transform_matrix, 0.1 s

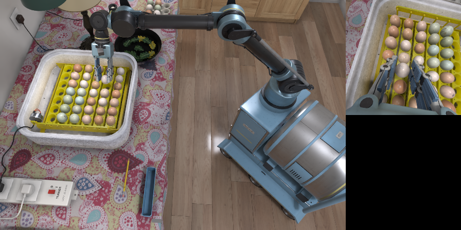R 817 753 155, -35 39 -85, 75 66 0, 38. Camera 65 1012 1117, 35 -33 -88, -66 -75 2
matrix: -0.565 0.750 -0.345 0.817 0.638 0.662 0.393 0.753 0.523 0.002 -0.852 0.155; gripper: 0.038

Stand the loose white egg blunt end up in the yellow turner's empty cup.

matrix: -0.564 0.751 -0.343 0.819 0.641 0.661 0.390 0.752 0.520 0.000 -0.854 0.152; gripper: 0.037
